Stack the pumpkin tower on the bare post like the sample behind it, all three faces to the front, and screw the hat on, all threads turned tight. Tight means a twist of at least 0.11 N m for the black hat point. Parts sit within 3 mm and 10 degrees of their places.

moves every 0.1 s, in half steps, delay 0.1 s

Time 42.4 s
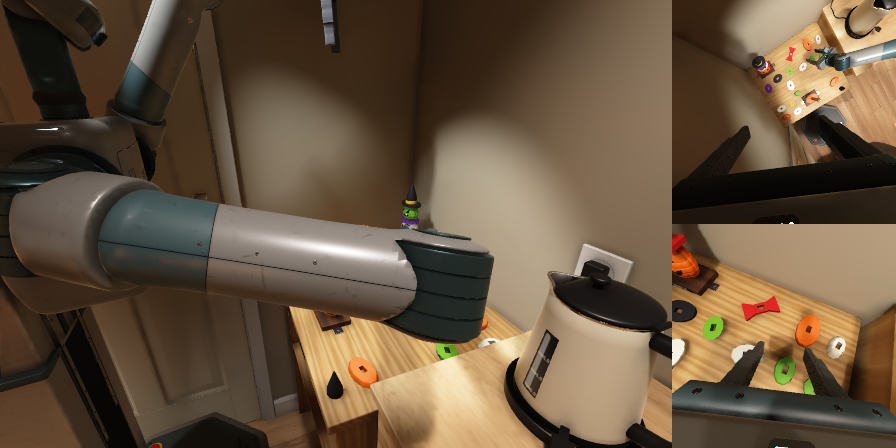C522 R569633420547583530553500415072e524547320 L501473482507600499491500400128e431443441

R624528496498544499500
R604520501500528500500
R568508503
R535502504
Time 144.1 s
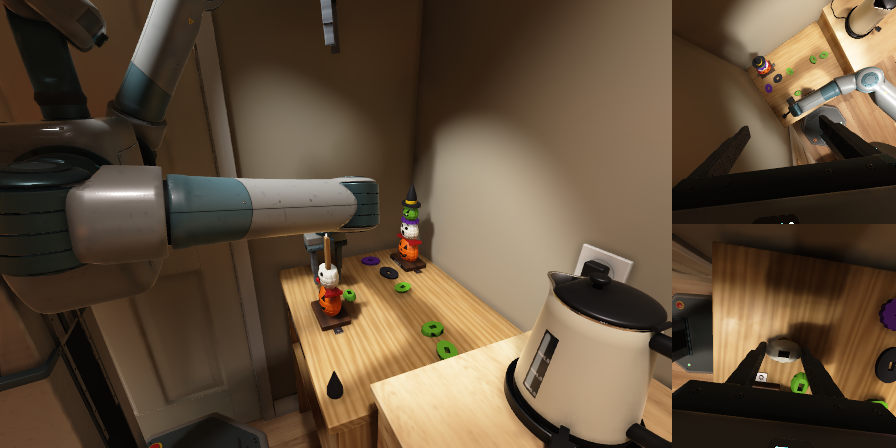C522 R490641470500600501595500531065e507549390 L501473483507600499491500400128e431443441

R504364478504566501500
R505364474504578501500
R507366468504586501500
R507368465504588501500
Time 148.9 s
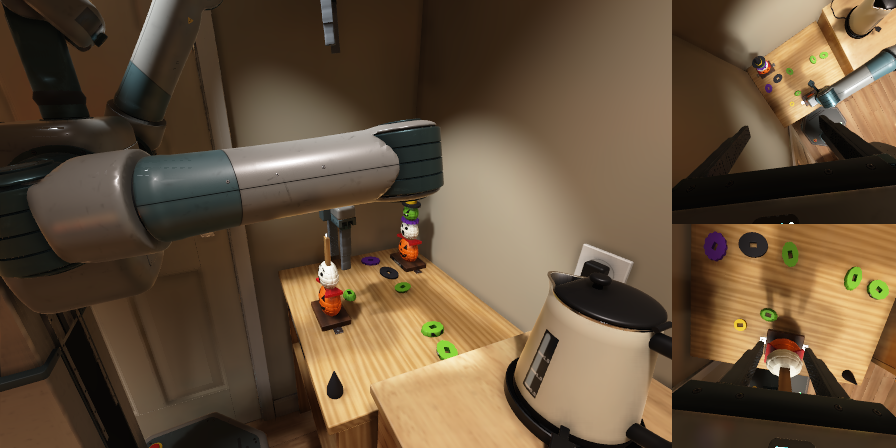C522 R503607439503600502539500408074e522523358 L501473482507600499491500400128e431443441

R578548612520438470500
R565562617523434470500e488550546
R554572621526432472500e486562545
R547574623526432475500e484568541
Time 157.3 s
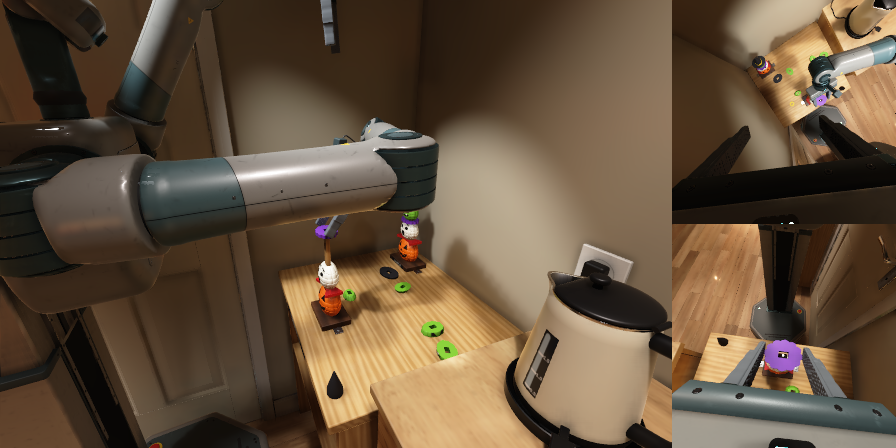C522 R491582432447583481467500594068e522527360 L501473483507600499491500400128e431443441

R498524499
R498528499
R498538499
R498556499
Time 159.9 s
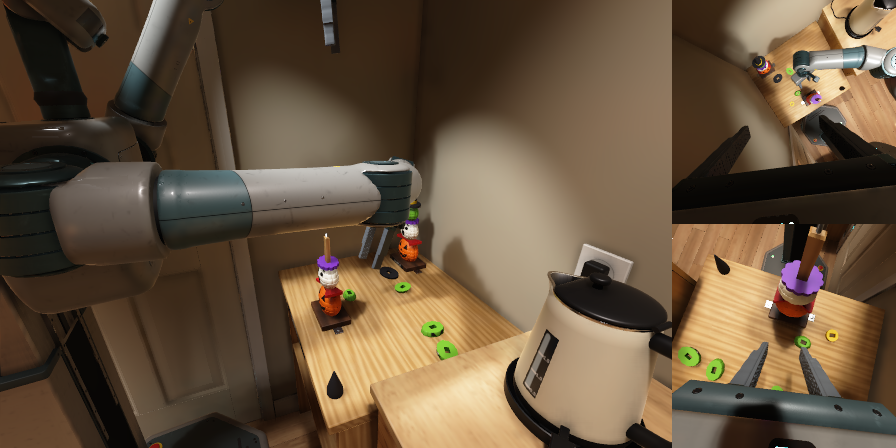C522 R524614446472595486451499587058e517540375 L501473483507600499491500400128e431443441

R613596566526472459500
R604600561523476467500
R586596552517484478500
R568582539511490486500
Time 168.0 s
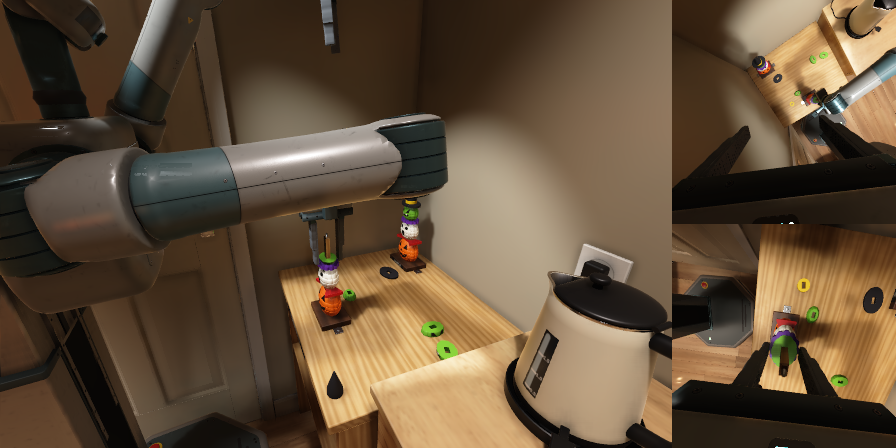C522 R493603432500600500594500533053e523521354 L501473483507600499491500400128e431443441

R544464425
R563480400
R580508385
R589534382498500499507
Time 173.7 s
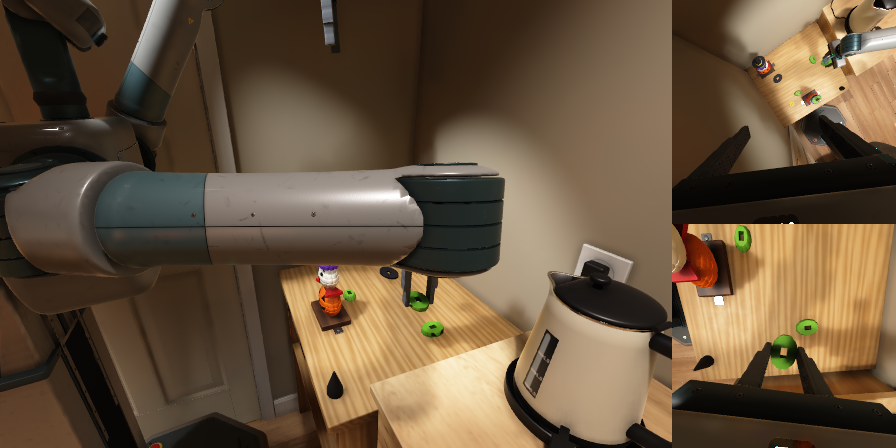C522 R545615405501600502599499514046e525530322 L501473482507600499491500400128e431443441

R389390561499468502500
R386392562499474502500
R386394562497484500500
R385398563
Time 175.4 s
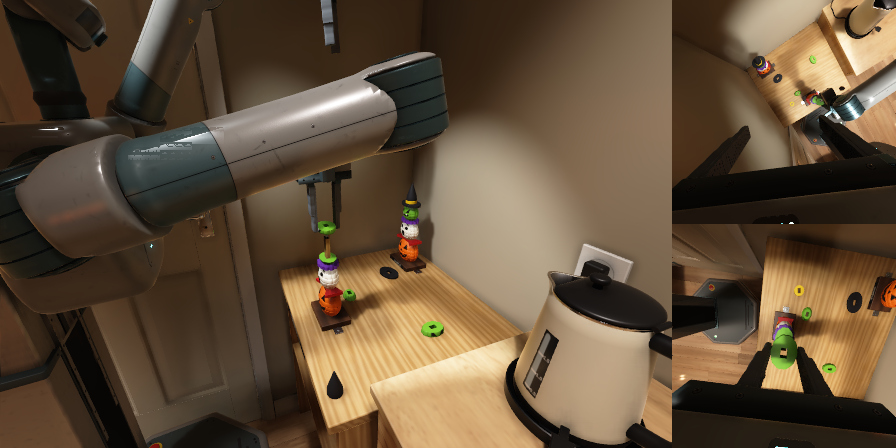C522 R493580433501600500594499533046e520505353 L501473483507600499491500400128e431443441

hold
R500500497
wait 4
R497508500
R497518500
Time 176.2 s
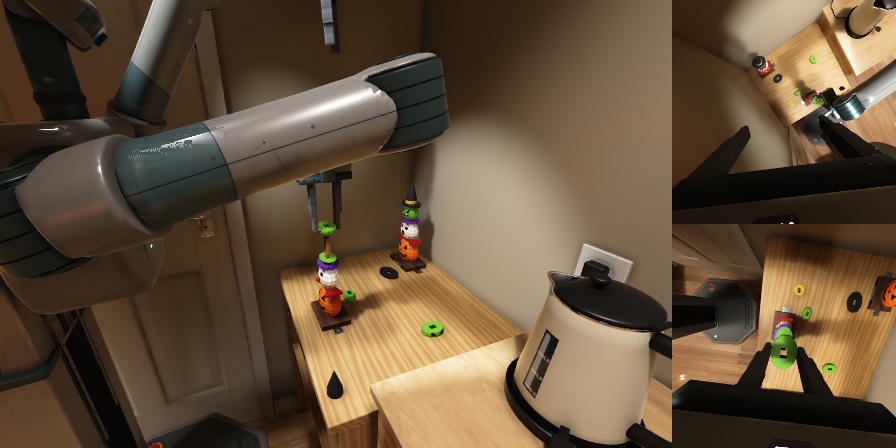C522 R493581433501600500594499533046e520505353 L501473483507600499491500400128e431443441

R497526500
R497526500
R497524500
R497522500
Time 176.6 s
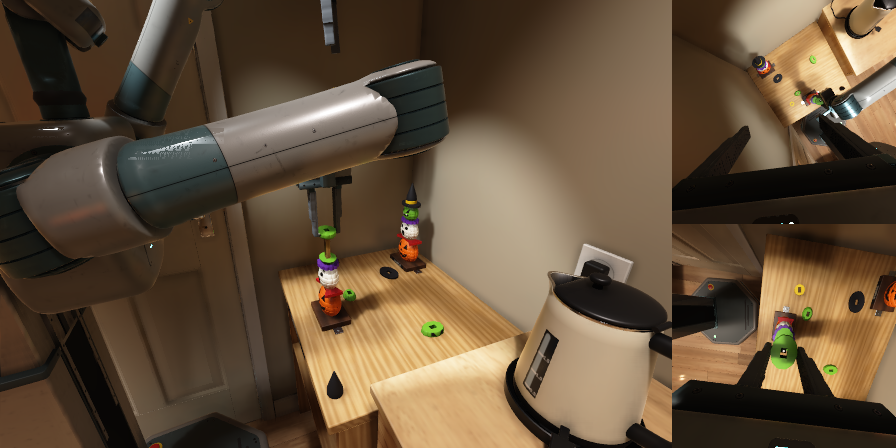C522 R493584433500600500594499533046e521508353 L501473483507600499491500400128e431443441

R498530499
R498542499
R498556499
R498566499
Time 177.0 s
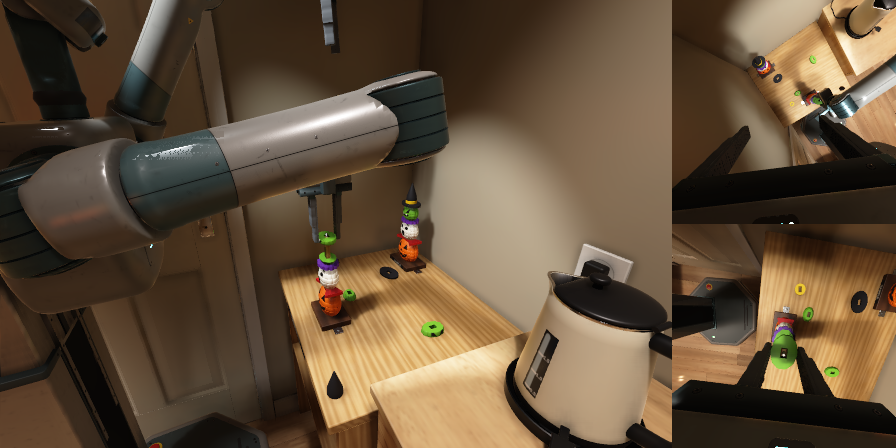C522 R493589433501600500594499533046e521510354 L501473483507600499491500400128e431443441

R497560500
R497546500
R498528499
R498514499500500500510
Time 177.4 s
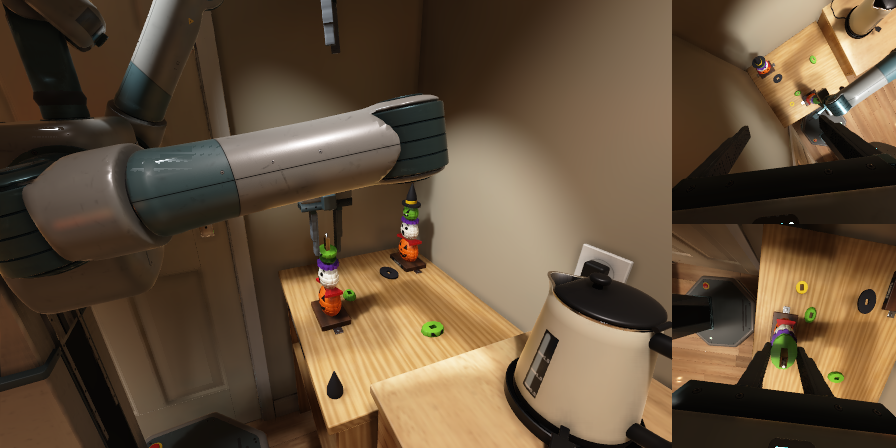C522 R493598433500600500594500533046e522516355 L501473483507600499491500400128e431443441

hold
hold
hold
hold
hold
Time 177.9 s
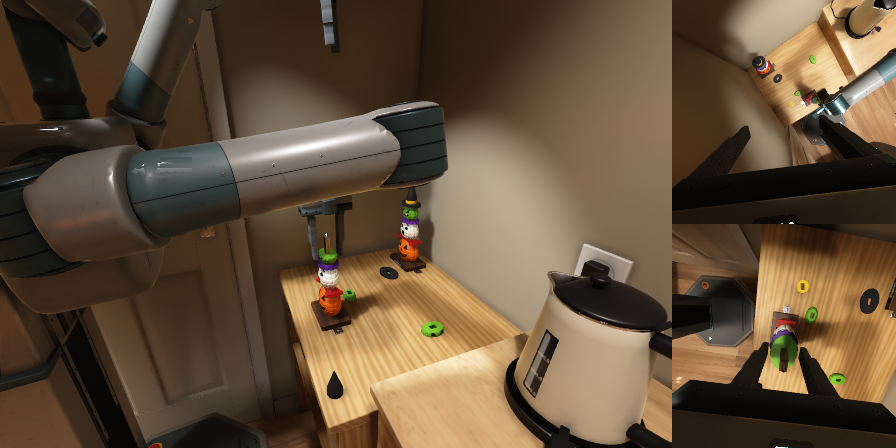C522 R493600433500600500594500533056e522518355 L501473483507600499491500400128e431443441

R509488472e504488471
R521478443500496500500
R542474414502478501500
R559478399502456501500
R573494410502432501500
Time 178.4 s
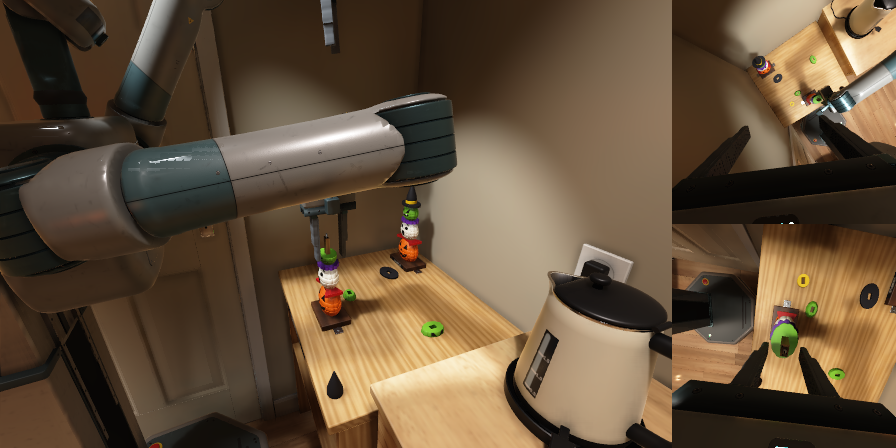C522 R496598427500600500593500536056e523516347 L501473483507600499491500400128e431443441

R581512429502414501504
R585530457500404500500e505534441
R587544478500400500500e504538465
R585552494500398500500e504540485
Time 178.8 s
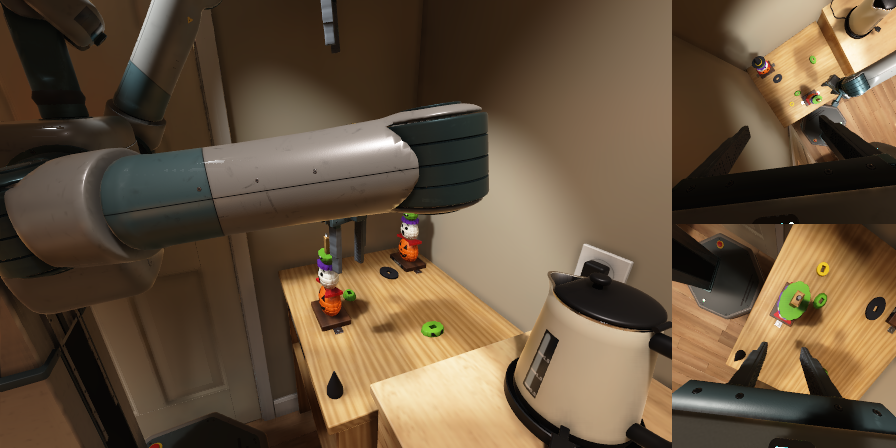C522 R508599414499600502572500570060e525519331 L501473482507600499491500400128e431443441

R583558500500398500500e503542502
R582560501500396500500
R582562501500396500500
R586566499500398497500
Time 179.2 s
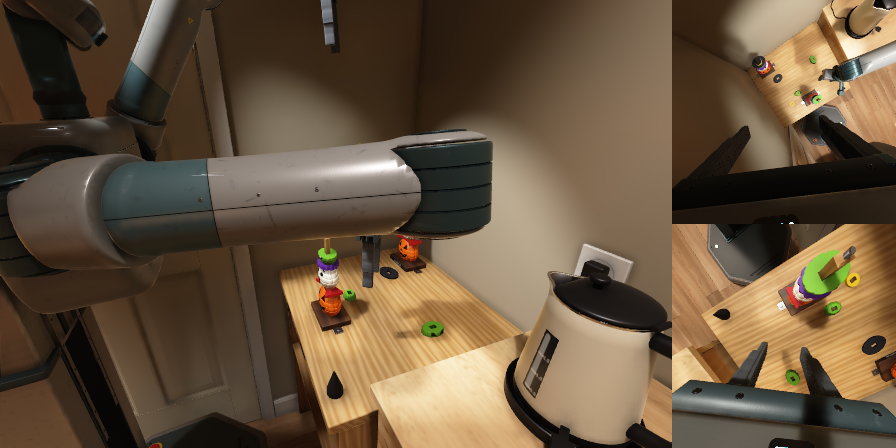C522 R521607414497600501525500597060e525525329 L501473482507600499491500400128e431443441

R591572499500404497500
R602584497501426496500
R611596496501450496500
R620602498
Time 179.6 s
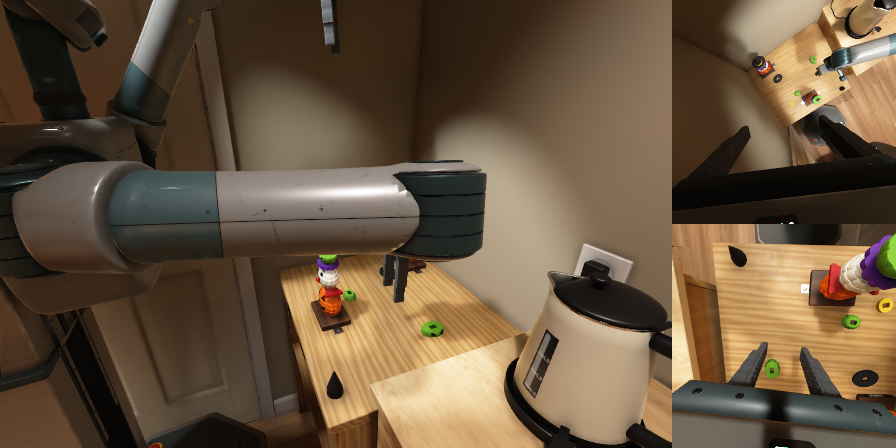C522 R536619413497600499475500597060e526532332 L501473482507600499491500400128e431443441

R620602498501488496500
R608590504
R588572506501498496500
R557546508
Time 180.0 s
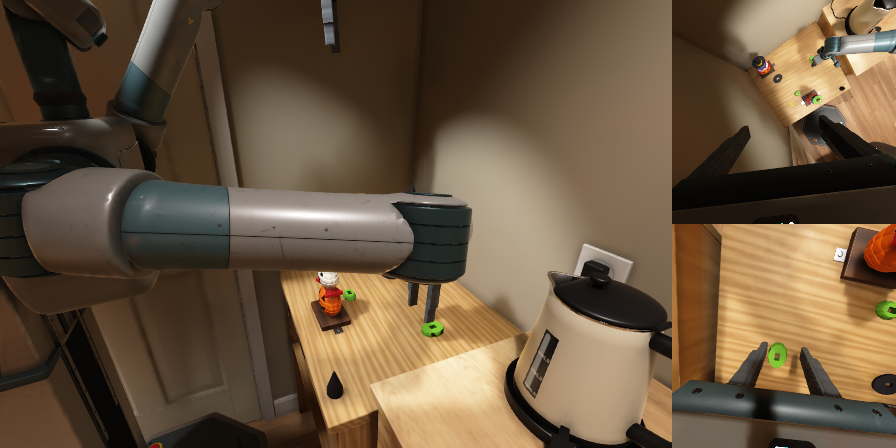C522 R554634413498600499464500593060e525543337 L501473482507600499491500400128e431443441

hold
hold
hold
hold
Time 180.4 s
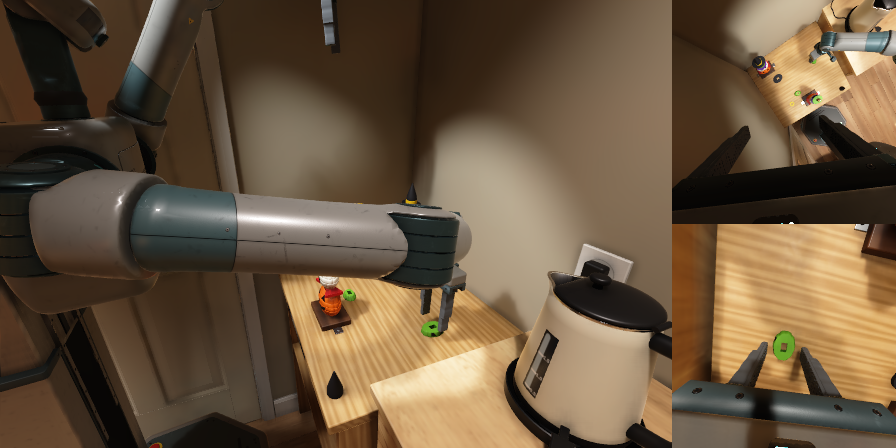C522 R561640414499600500463500593060e524547342 L501473482507600499491500400128e431443441

hold
R499512502
R499526502
R499536502
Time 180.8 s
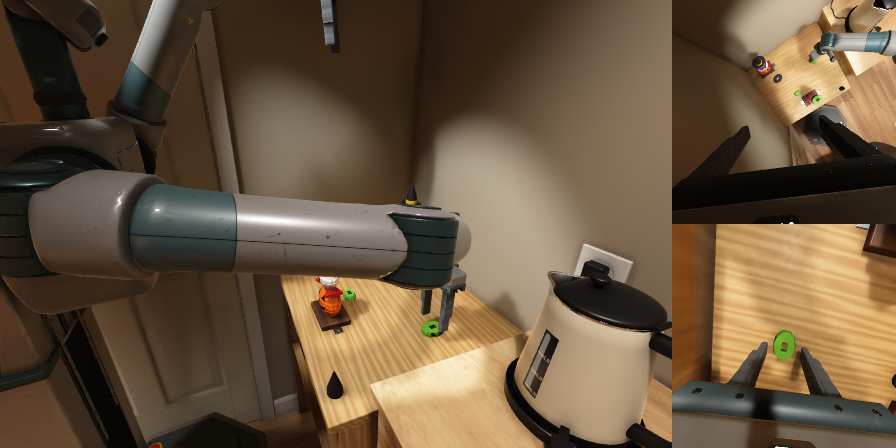C522 R561641414500600500463500593060e524547342 L501473482507600499491500400128e431443441

R499536502
R497528500
R497520500
hold
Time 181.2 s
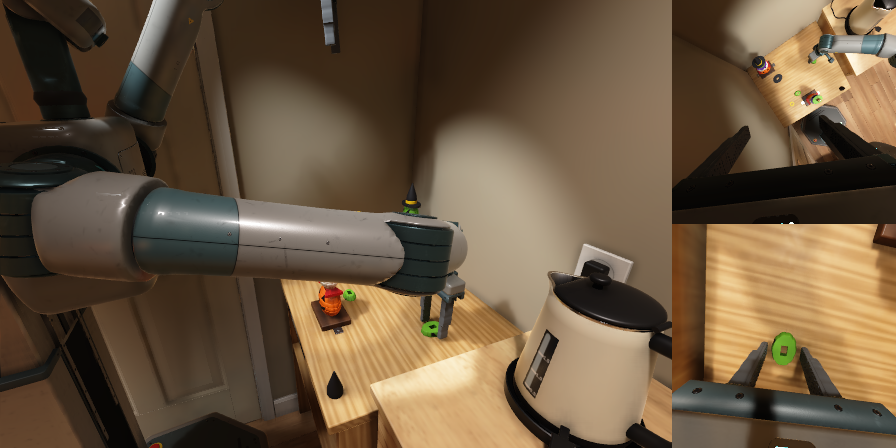C522 R562647414500600500463500593060e523551343 L501473482507600499491500400128e431443441

hold
hold
R497498500501502498480
hold
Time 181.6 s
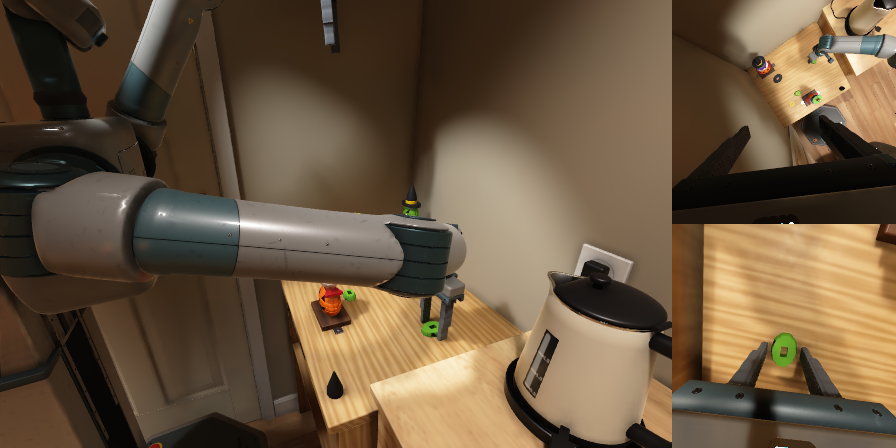C522 R562648414500600500463500593060e523552344 L501473482507600499491500400128e431443441

hold
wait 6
R496496499
hold
hold
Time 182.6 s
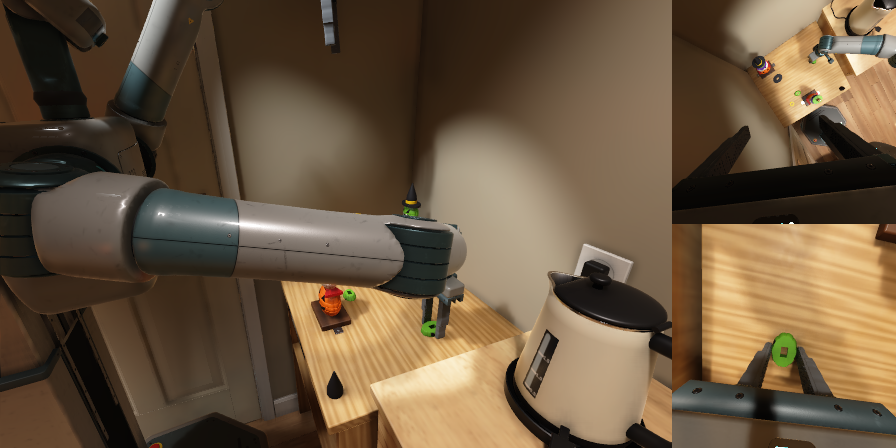C522 R561648414500600500464500593046e523552343 L501473482507600499491500400128e431443441

hold
R494466501
R489434502500504500500
R475394506500514500500e511436486
R458372509500528500500
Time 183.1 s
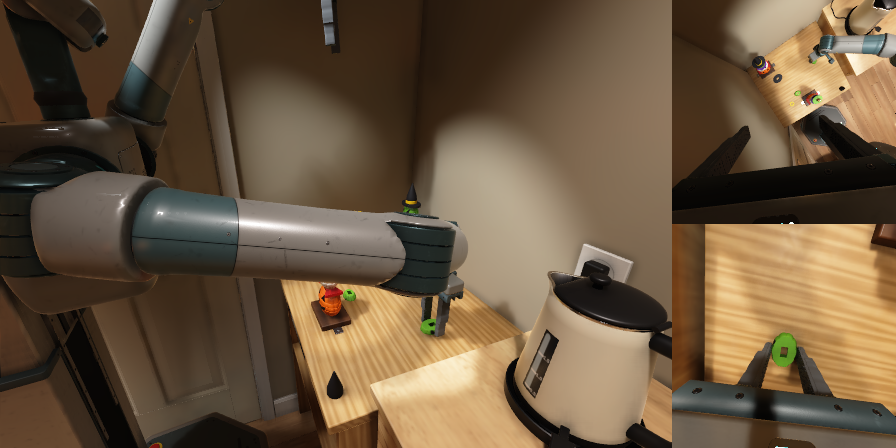C522 R561644415501600500464500593046e524549342 L501473482507600499491500400128e431443441

R440362513500548500500
R425364516500564500500
R417372517500576500500
R410380520499582502500
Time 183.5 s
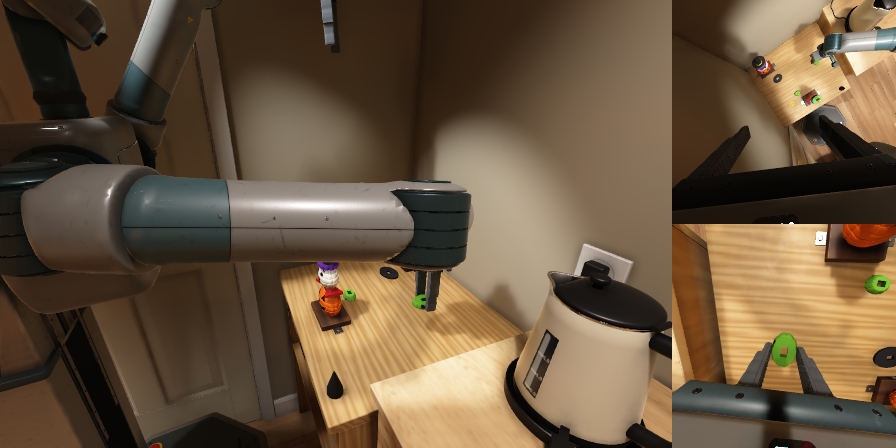C522 R554625416502600501485499599046e525537337 L501473482507600499491500400128e431443441

R404384520499584502500
R400388522499586502500e496428512
R396392524499586502500
R394396525500586503500
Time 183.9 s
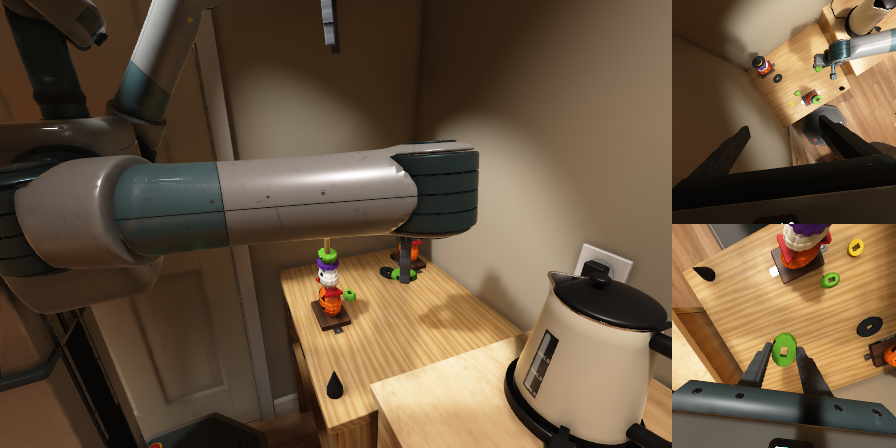C522 R540606419502600500528499596046e525526336 L501473482507600499491500400128e431443441

R390400527500586503500
R388402528500586503500
R383410532502586501500
R378420536502582501500
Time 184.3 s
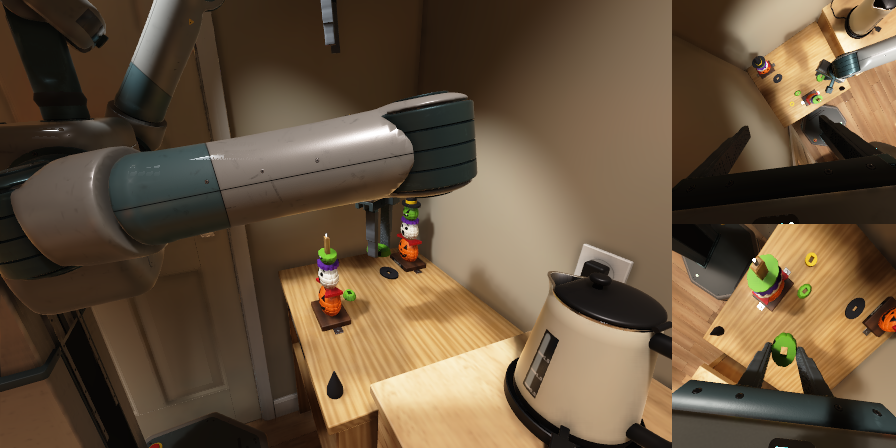C522 R524591424501600500568500573046e524514339 L501473482507600499491500400128e431443441

R370440540502570501500
R371460541500554503500e481454566
R386484534499536502500
R406498524
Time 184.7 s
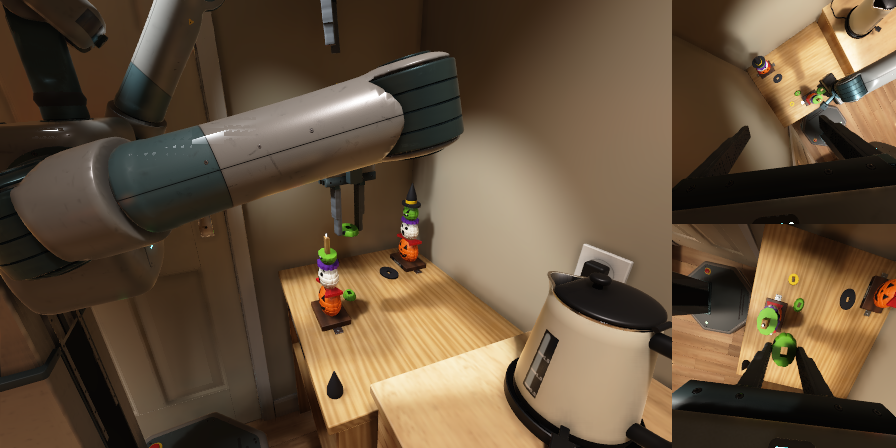C522 R505580429501600500591499541046e521505347 L501473482507600499491500400128e431443441

R439504514
R468504506502504501500
hold
hold
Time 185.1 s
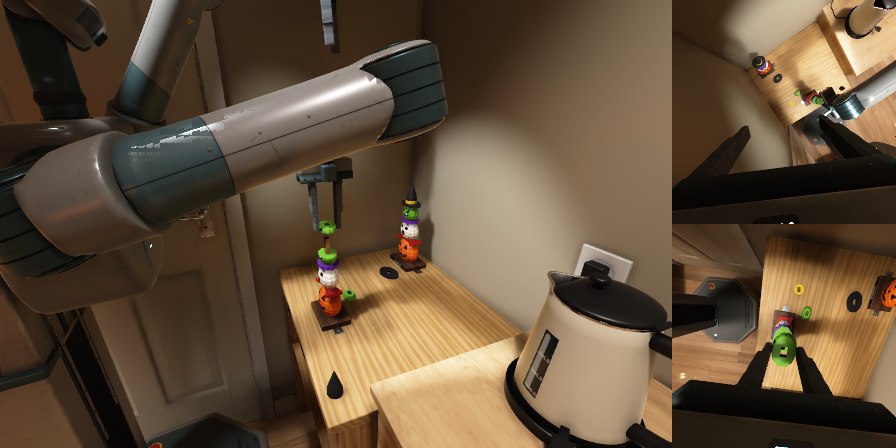C522 R493580433500600500594500533046e519503353 L501473483507600499491500400128e431443441

hold
hold
R497508498
R498518496
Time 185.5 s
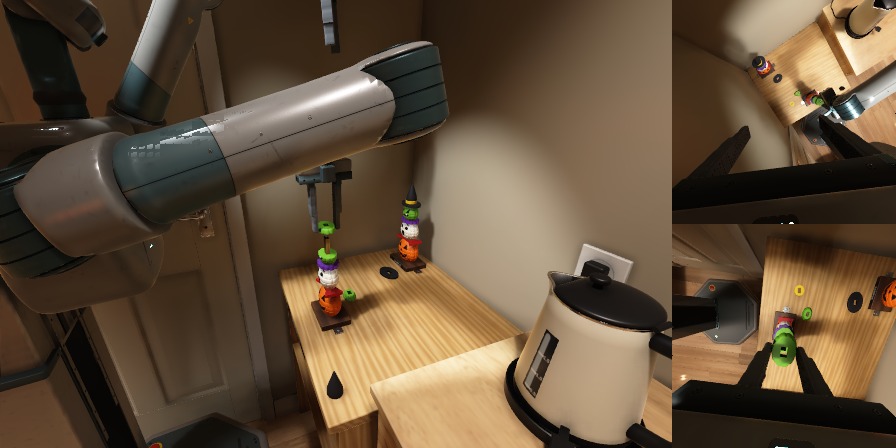C522 R493581433500600500594500533046e520503353 L501473483507600499491500400128e431443441

R498526496500498500500
R498528499
R498526499
R497524500
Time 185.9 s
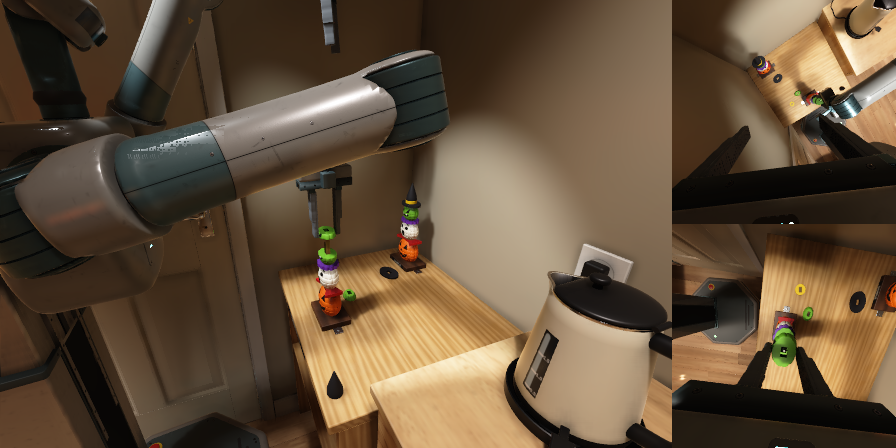C522 R493585432500600500594500533046e520505353 L501473482507600499491500400128e431443441

R498526499
R497534500
R497544500
R497550500
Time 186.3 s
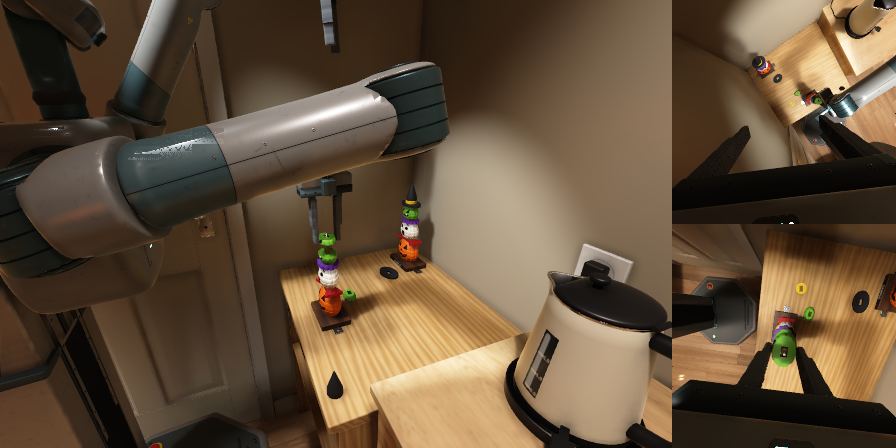C522 R493589432500600500594500534046e521508353 L501473482507600499491500400128e431443441

R497544500
R497534500
R498520499
R498510499500500500511
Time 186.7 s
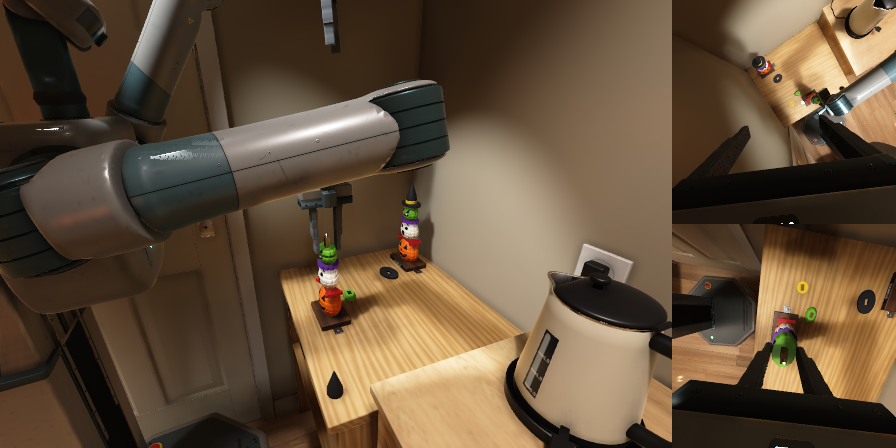C522 R493596432500600500594500534045e522512354 L501473482507600499491500400128e431443441

hold
hold
hold
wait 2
R495484524
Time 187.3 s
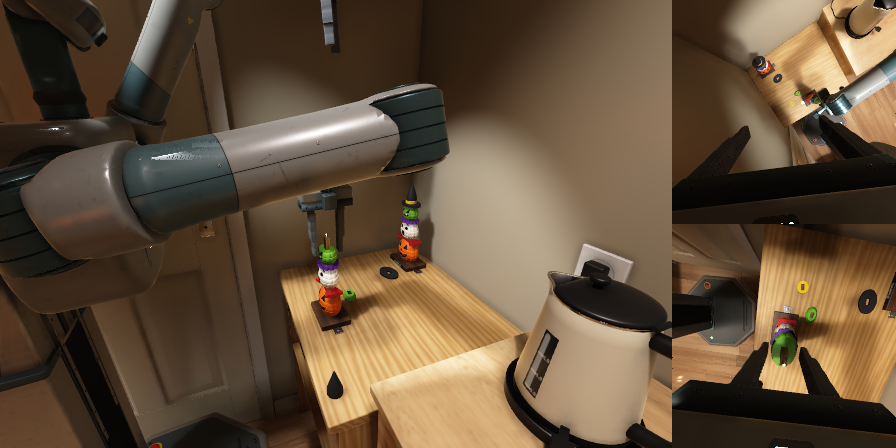C522 R493597432500600500594500534056e522513354 L501473483507600499491500400128e431443441

R491472551503500500500
R490466590507500500500
R492476614510500503495
R501516618512500504500e481532578
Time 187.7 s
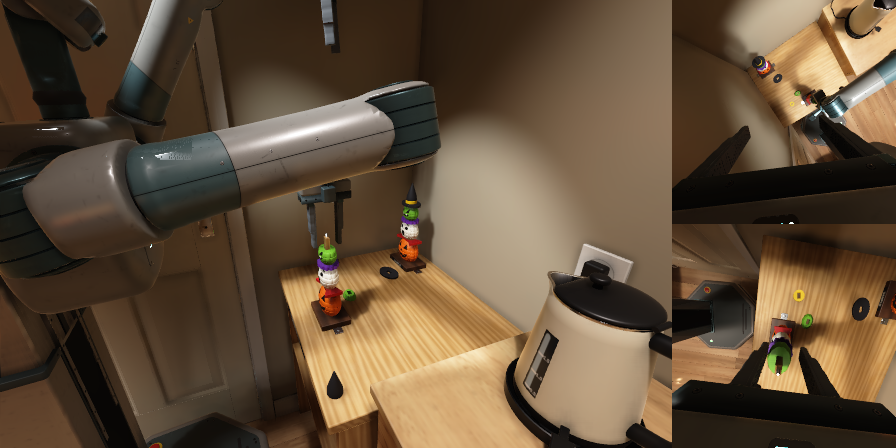C522 R492593441499600502594500534056e520512359 L501473482507600499491500400128e431443441

R512564607512502504500e485558569
R527606580503504500500e483574572
R535630554489506494500
R541640526473510490500
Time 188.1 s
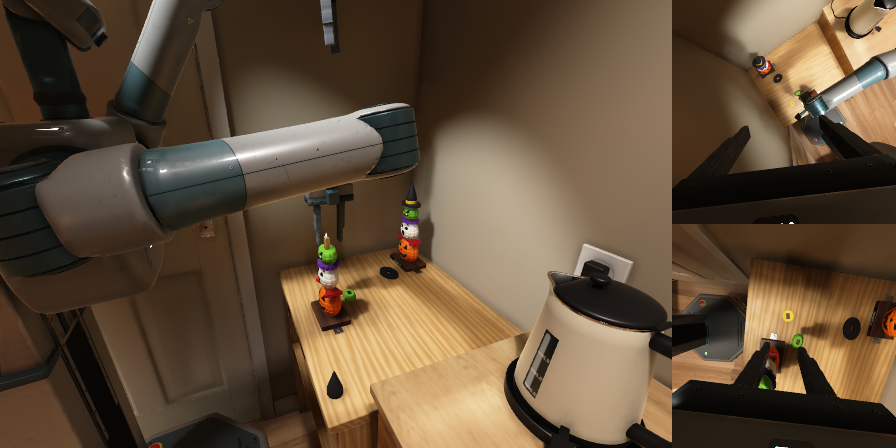C522 R494603457497600505595501532051e518518371 L501473483507600499491500400128e431443441

R543644503461512485500
R546638485452514484500
R549630472452514484500
R547612468462512487500
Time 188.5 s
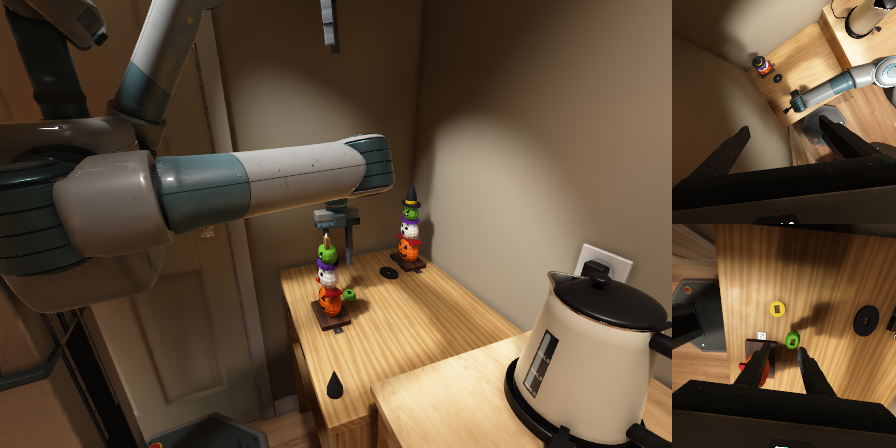C522 R501625458503599485596501526051e511531386 L501473483507600499491500400128e431443441

R540590470474508491500
R530558477
hold
hold
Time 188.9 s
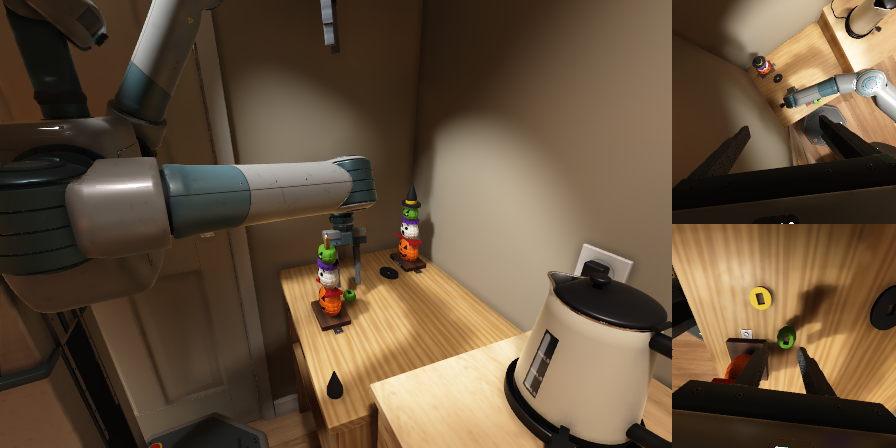C522 R507639454506595470598500522051e505541395 L501473483507600499491500400128e431443441

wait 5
R500498497
hold
R500500497
hold
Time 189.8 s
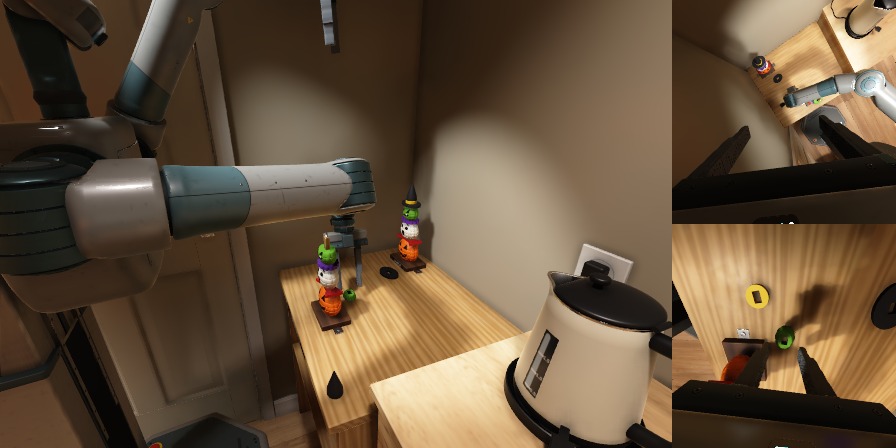C522 R508639454507595470598500522051e505542395 L501473483507600499491500400128e431443441

hold
R500514497
R498528496
R498538496
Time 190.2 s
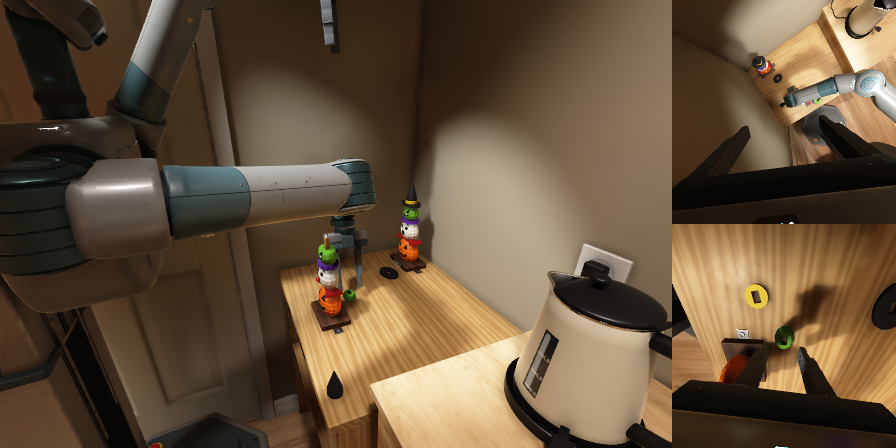C522 R508641453507595470598500522051e505543395 L501473483507600499491500400128e431443441

R498536496
R498528499
R498518499
hold
